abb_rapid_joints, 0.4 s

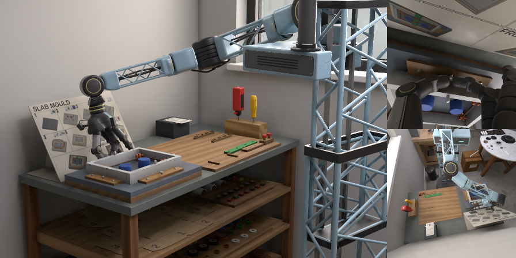R joints -2 109 85 66 -97 88 135, 660 441 920, -20 -10 -97, 41 -91 1, 3, tips 0 -15 158, 30 116 164, 0 11 160, -30 116 165. Torso joints 825. Base. Camera -1216 1608 1543, 75 -63 -23, -64 -76 -1
MoveAbsJ [-1.8,109.5,85.5,66.3,-97.2,87.6,135.3], vmax, fine, tool0;
g_MoveTo 2.9;
Set_thumb [0.0,-15.1,158.3];
Set_index [30.3,115.9,164.2];
Set_middle [0.0,11.2,160.1];
Set_ring [-30.3,115.6,164.5];
Set_torso [825.0];
Set_base [0.0,0.0,0.0];

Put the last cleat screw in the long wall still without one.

MoveAbsJ [-1.8,109.5,85.4,66.3,-97.2,87.5,135.3], vmax, fine, tool0;
g_MoveTo 2.5;
Set_thumb [0.0,-15.6,158.8];
Set_index [30.3,116.2,163.8];
Set_ring [-30.3,116.0,163.7];
